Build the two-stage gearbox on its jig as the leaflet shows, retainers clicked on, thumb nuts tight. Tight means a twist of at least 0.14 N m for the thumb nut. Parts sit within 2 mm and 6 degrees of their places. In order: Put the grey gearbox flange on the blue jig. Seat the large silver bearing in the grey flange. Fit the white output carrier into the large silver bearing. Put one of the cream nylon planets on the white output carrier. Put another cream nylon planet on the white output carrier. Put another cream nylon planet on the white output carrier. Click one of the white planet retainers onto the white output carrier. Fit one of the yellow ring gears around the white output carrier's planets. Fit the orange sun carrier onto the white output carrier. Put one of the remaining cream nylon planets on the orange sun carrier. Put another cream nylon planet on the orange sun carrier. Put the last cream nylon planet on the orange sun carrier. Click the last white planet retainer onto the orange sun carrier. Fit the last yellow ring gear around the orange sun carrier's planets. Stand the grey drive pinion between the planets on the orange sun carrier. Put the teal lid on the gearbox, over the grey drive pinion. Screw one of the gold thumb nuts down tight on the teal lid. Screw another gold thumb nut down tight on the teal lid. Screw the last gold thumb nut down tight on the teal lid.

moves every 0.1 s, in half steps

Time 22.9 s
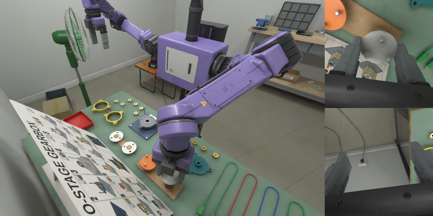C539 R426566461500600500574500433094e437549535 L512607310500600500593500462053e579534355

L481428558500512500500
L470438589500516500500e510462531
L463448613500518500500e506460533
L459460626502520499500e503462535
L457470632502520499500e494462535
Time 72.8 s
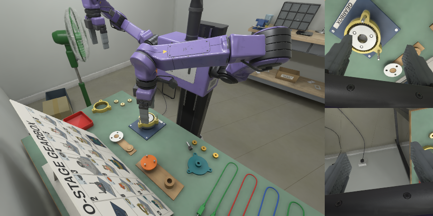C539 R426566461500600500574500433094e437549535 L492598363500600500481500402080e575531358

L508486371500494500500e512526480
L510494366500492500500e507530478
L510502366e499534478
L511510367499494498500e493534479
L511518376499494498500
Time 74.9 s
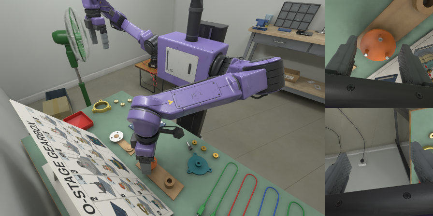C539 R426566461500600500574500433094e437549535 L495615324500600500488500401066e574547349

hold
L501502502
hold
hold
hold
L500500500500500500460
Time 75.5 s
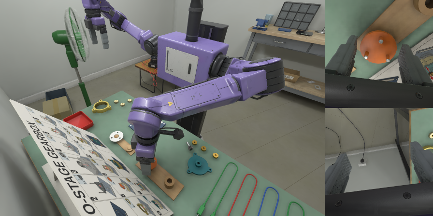C539 R426566461500600500574500433094e437549535 L495616325500600500488500401066e574547349

L500500500500500500460
L502500499500500500490
L500500500500500500490
L500500500500500500490
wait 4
L500482500
L500464500500498500500
L500448509500490500500
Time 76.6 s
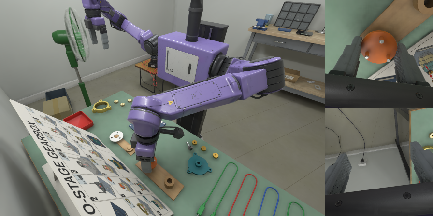C539 R426566461500600500574500433094e437549535 L495614325500600500488500401053e574546350

L498444522500482500500
L498446542500470500500
L495450562500462500500
L493454576500456500500e506456524
L492460583500454500500
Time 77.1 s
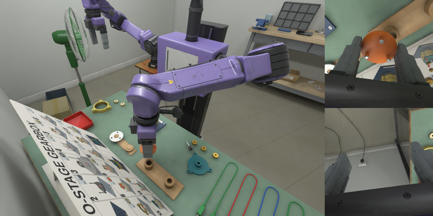C539 R426566461500600500574500433094e437549535 L494604333500600499507499400053e575538353

L492464586502452499500
L493468588502452499500
L494472590502452499500
L492476591500452500500
L493480592500452500500e495458537
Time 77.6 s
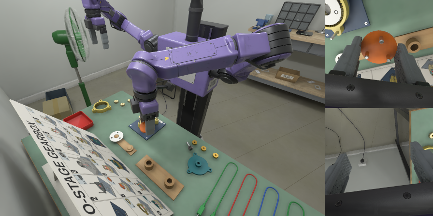C539 R426566461500600500574500433094e437549535 L493598350500600499539499408053e575529360

L493484592500452500500
L493490592503452501500
L492496591503452501500
L493504581502458499500
L494508569500464500500
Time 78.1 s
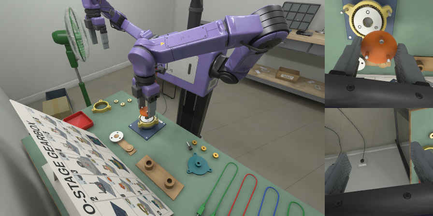C539 R426566461500600500574500433094e437549535 L491596368500600500567500425053e573521368

L495508546500476500500
hold
L500504509
hold
hold
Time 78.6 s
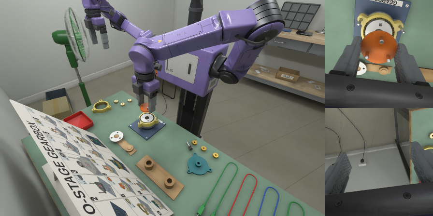C539 R426566461500600500574500433094e437549535 L491597374500600500574500433053e571518372

hold
L500520500
L500540500e492512486
L502554499
L500554500
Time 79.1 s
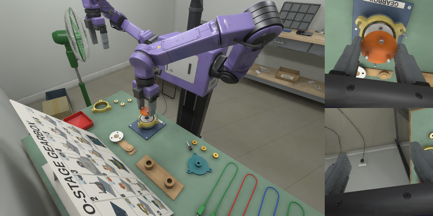C539 R426566461500600500574500433094e437549535 L491603374500600500574500433053e570520370

L500542500
L501532502
L501528502
L500528500
L500522500
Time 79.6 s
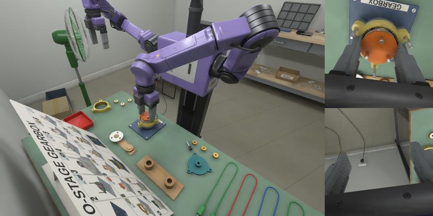C539 R426566461500600500574500433094e437549535 L491610374500600500574500433053e568521369

hold
hold
hold
L500502500500500500514
L500502500500500500507
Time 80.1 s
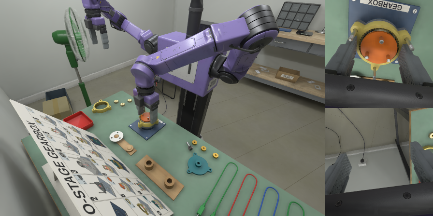C539 R426566461500600500574500433094e437549535 L491611374500600500574500433067e567522369

hold
hold
hold
hold
R509502484500494500460 L502478499
R521508466500488500460 L502456499
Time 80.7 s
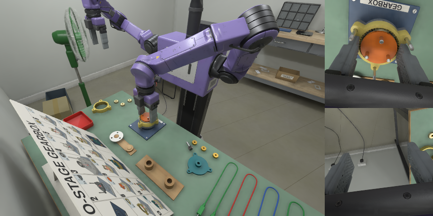C539 R427566460500600500575500434070e437549534 L491610374500600500574500433060e567522369

R534524441500478500460 L507436496e526486506
R547540423500470500484 L519428492e537486505
R553558408500464500500 L545428478e564486500
R556570402500460500500 L574430465e591488497
R558578401498460501500 L602440452e616496492
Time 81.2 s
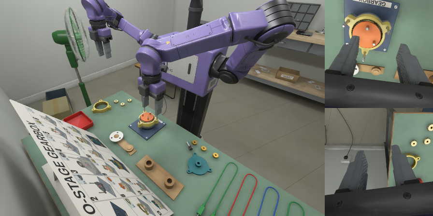C539 R436575444500600501587501451040e433545525 L498596370500600500574500433060e577519370

R559582403497458499500 L619448447e630506492
R560586404497458499500 L628460443e638526483
R556590406497458499500e473510412 L633466443e642556469
R555592407497458499500e478514408 L633474440e641588458
R555592407497458499500e480520404 L635480439e637612456
